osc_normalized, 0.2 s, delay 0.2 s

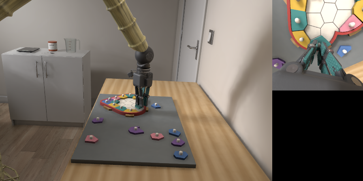R 791 -302 869, 0 1 -100, 99 11 0, 11. Base. Camera 163 -1203 1310, 52 79 -33, 84 -54 4

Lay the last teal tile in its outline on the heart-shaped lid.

[-0.003, -0.006, -0.004, 0.000, 0.000, 0.000, 1.00, 0.000, 0.000, 0.000]
